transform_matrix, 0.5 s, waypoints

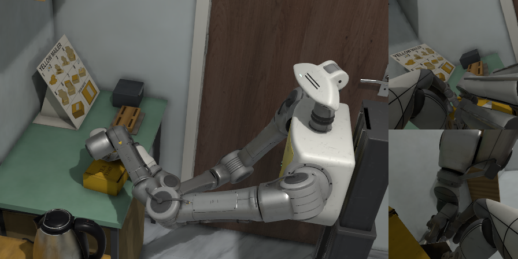R 690 -141 107, 70 -62 -35, 42 -3 91, 23, tips 15 28 135, 26 67 136, 7 67 135, -11 44 70. L 747 -164 85, -4 -37 -93, -45 84 -31, 19, tips 16 -35 133, 25 -70 135, 7 -70 135, -11 -44 71. Base. Camera 273 1370 1347, 9 -81 -58, -98 -16 8
right matrix: 0.575 0.417 0.704 0.690 0.783 -0.033 -0.621 -0.141 -0.236 0.908 -0.345 0.107; gripper: 0.023; thumb: 0.015 0.028 0.135; index: 0.026 0.067 0.136; middle: 0.007 0.067 0.135; ring: -0.011 0.044 0.070
left matrix: -0.892 -0.450 -0.037 0.747 -0.406 0.837 -0.367 -0.164 0.196 -0.313 -0.929 0.085; gripper: 0.019; thumb: 0.016 -0.035 0.133; index: 0.025 -0.070 0.135; middle: 0.007 -0.070 0.135; ring: -0.011 -0.044 0.071
base: 0.000 0.000 0.000

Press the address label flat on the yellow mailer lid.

right matrix: 0.577 0.419 0.701 0.681 0.781 -0.031 -0.624 -0.140 -0.239 0.907 -0.345 0.111; gripper: 0.004; thumb: 0.017 0.038 0.132; middle: 0.007 0.066 0.135; ring: -0.011 0.044 0.071
left matrix: -0.892 -0.451 -0.041 0.747 -0.406 0.837 -0.368 -0.163 0.200 -0.311 -0.929 0.071; gripper: 0.044; thumb: 0.012 -0.009 0.135; index: 0.026 -0.070 0.136; middle: 0.007 -0.070 0.136; ring: -0.011 -0.044 0.072
